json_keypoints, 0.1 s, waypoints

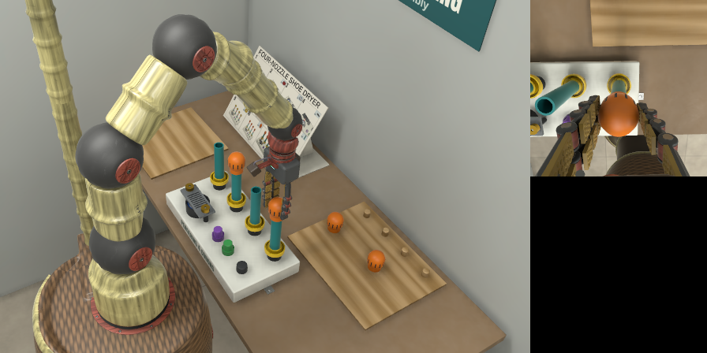R 442 206 1007, -1 0 -100, 26 -97 0, 48. Base. Camera 27 -809 2144, 25 68 -69, 95 -31 4
{"arm": {"points": [443.0, 205.9, 1126.6, 433.5, 238.5, 1006.6, 451.0, 173.0, 1006.6]}, "base": [0.0, 0.0, 0.000]}

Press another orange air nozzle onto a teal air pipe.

{"arm": {"points": [442.5, 206.2, 1120.1, 433.5, 234.9, 1000.0, 449.3, 176.1, 1000.2]}, "base": [0.7, -0.9, 0.000]}
